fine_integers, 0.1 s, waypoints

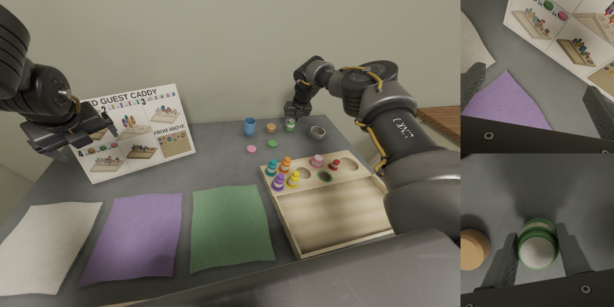R 705 -450 49, 17 -5 -98, -26 -97 0, 40. L 482 285 264, 40 28 -87, 57 -82 0, 110. Base. Head -11 49. Camera 127 -16 553, 65 -13 -75, -20 -98 0
70455,-45003,4893,30804,-4002,2694,4041,48243,28475,26369,-27676,-8708,-7178,11000,0,0,0,-2001,8504

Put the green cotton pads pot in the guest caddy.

69685,-44970,9854,30844,-3853,2578,3380,48205,28489,26383,-27783,-8641,-7003,11000,31,2,6,-1932,8504
